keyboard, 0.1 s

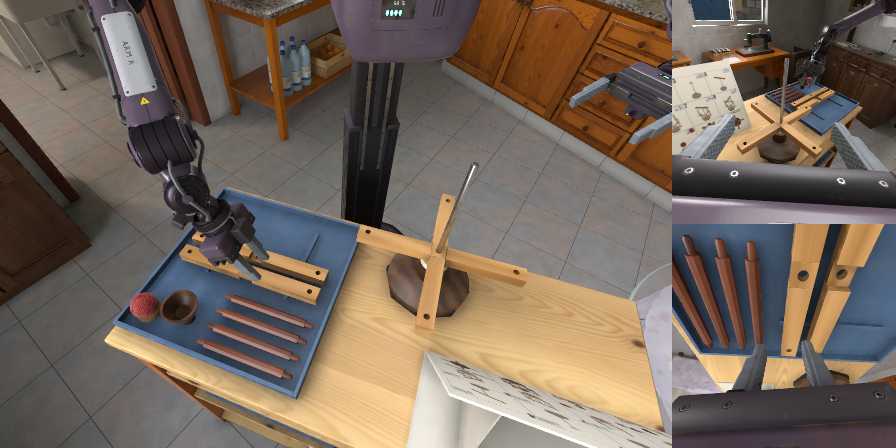R -149 576 370, 43 89 -12, 19 5 98, 40. L 471 329 517, -87 26 -41, -43 0 90, 110. Base. Camera 690, 1 77 64, 100 -1 0

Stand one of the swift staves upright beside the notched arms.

R> a12 f4 s9 i1 e2 l1
